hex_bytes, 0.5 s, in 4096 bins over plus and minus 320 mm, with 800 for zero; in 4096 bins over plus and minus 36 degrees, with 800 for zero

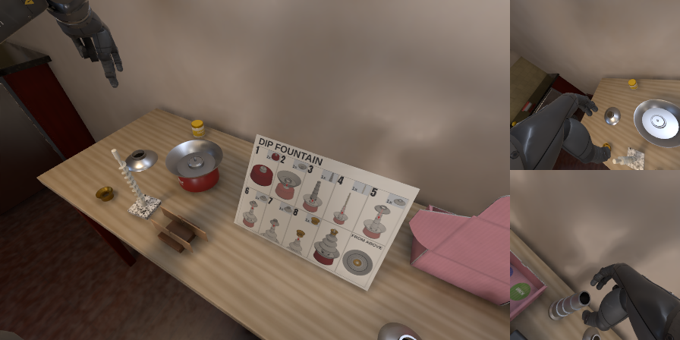R 784 406 264, 0 100 0, 33 0 95, 48, tips 15 15 124, 24 78 126, 6 78 125, -10 40 67, -22 39 60. L -326 217 538, -2 100 0, 36 1 -93, 70, tips 15 -4 124, 24 -89 126, 6 -89 126, -10 -40 66, -21 -39 60. Base. Head 11 45. Camera 661, 0 70 71, 100 0 0

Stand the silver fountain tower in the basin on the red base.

81C8088977F6806801ABB8008387FD8007D97FD8007D97FC8007FF7F780080080080080080080080080044D800800800800800800800800800800800800800800800800800800800800
